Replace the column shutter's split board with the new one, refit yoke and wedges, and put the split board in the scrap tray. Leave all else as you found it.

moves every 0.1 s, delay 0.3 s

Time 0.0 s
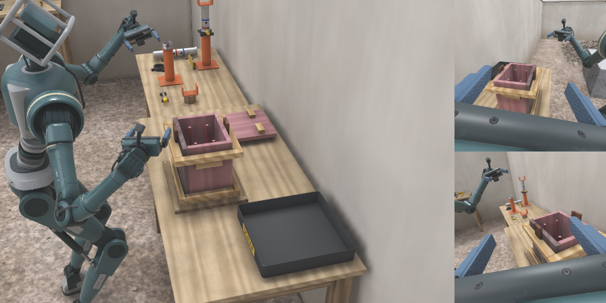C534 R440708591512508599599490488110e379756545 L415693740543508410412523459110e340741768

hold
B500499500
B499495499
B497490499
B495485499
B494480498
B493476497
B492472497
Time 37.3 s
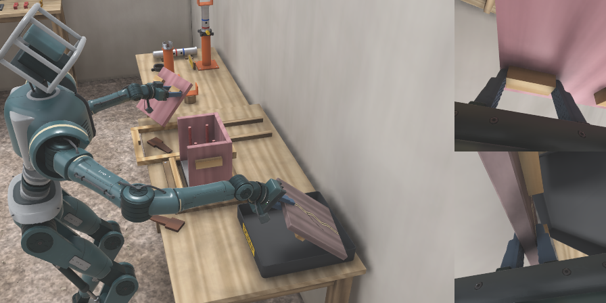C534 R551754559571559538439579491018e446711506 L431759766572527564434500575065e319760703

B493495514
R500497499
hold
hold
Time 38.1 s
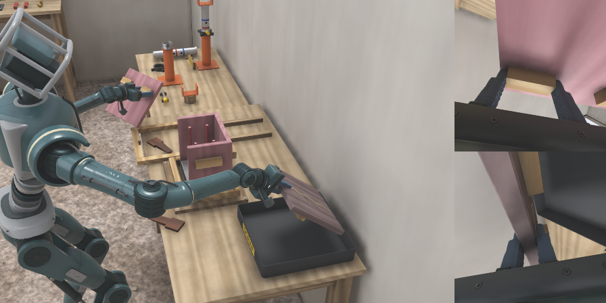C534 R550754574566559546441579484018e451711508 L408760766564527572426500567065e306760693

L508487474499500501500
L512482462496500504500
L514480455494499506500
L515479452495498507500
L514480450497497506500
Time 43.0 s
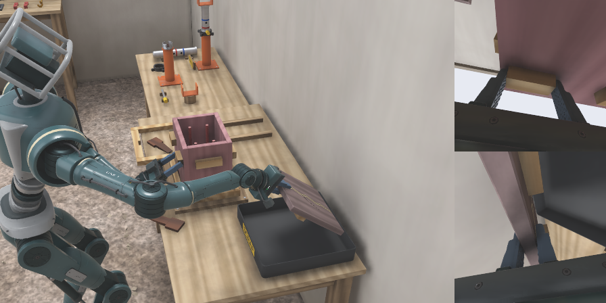C534 R550754573566559546441579484018e450711508 L456762632583449522474500597065e352773664

L499501500500500500500
hold
hold
hold
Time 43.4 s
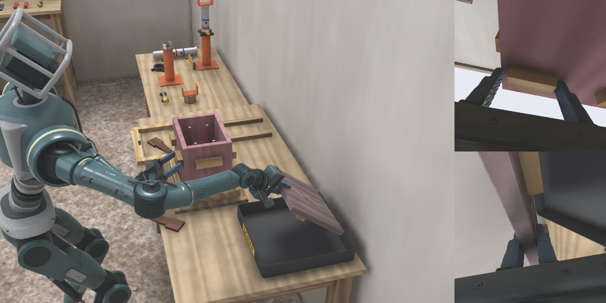C534 R550754573566559546441579484018e450711508 L456762632583449522475501597085e352773664

L494503499
L484509496
L478509501503498503500
L479504513509496507500
L480499526512494509500
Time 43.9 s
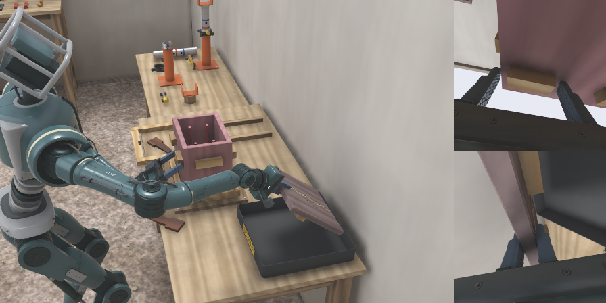C534 R550754573566559546441579484018e450711508 L454763632583449522475501597085e350774664

L477498532513493510500
L474499534513493510500
L471501536513493510500
L470503536513492509500
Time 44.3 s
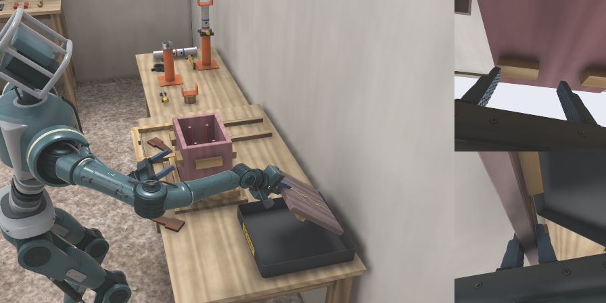C534 R550754573566559546441579484018e450711508 L445765639587456522469485594085e337774673

L469505536513492509500e467484527
L468507535514493509500e468481526
L467509534514493508500e468480523
L465512532514493508470e469479519
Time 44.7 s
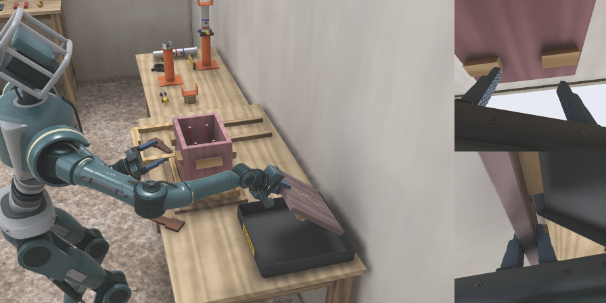C534 R550754573566559546441579484018e450711508 L432766654591465524463462585085e322768686

L465514531514493508500e471478517
L465517530514494508500e473478515
L464519530514494509500e475477514
L465520529515494509500
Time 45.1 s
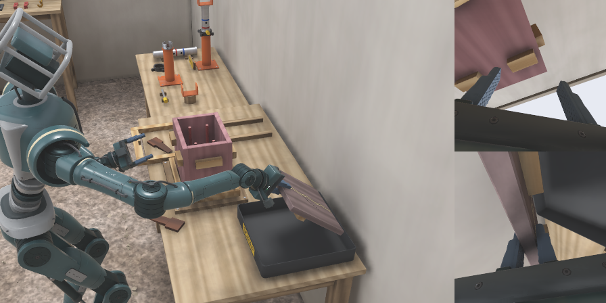C534 R550754573566559546441579484018e450711508 L418771668592472527462440571079e308759695

L466521528515495509500
R500497500 L468523529514495510500
L471524530514495510500
L475524531513495510500
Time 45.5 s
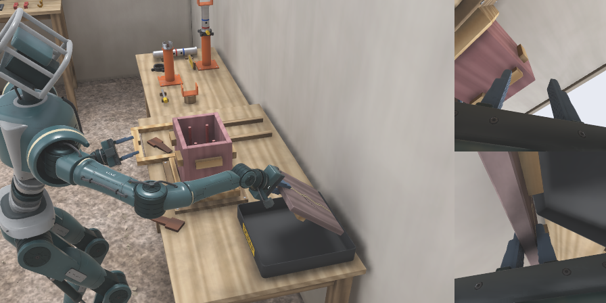C534 R550754573566559546441579484018e450711508 L403779681593479529466422552055e298749700

L479524532513495511500
L484524534513495511500
L490525536513495511500
L496525538513495511500
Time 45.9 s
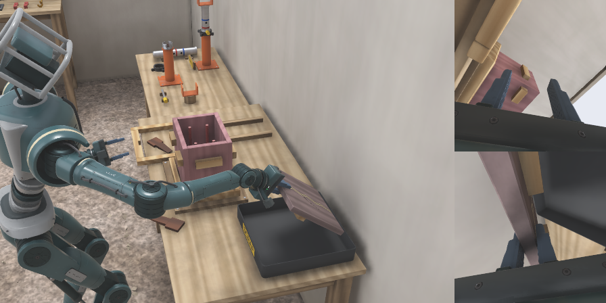C534 R550754573566559546441579484018e450711508 L390791696594489533478407530055e293743702

L502525538513494511500
L505522534511495509500
L505518526508496507500
L504511517505497505500
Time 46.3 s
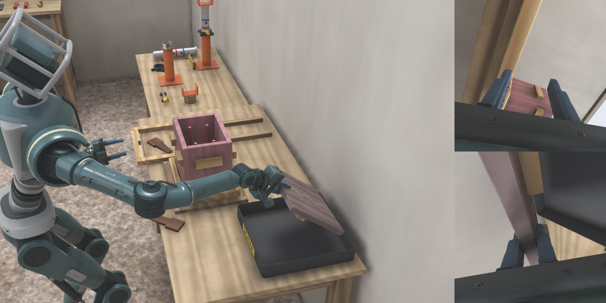C534 R550754573566559546441579484018e450711508 L387800710593496538491401512055e294743702

hold
L500501501
hold
hold
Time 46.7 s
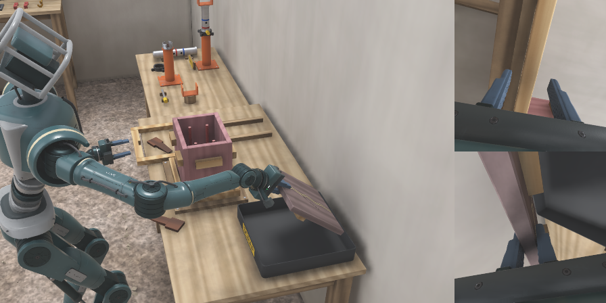C534 R550754573566559546441579484018e450711508 L390807720591500542500400500055e297746702

hold
L507499501
L514499502501500499489
L518500504
L517500505
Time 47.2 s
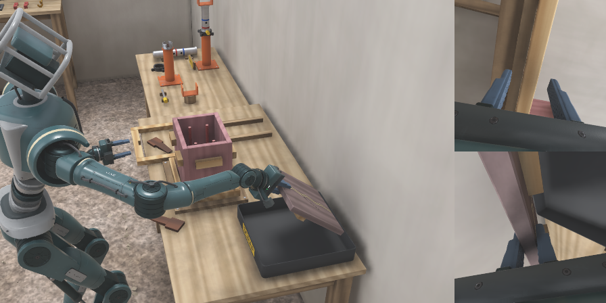C534 R550754573566559546441579484018e450711508 L392807720591500542500400500055e297746702

L515499506
L512500505
L507500503
hold
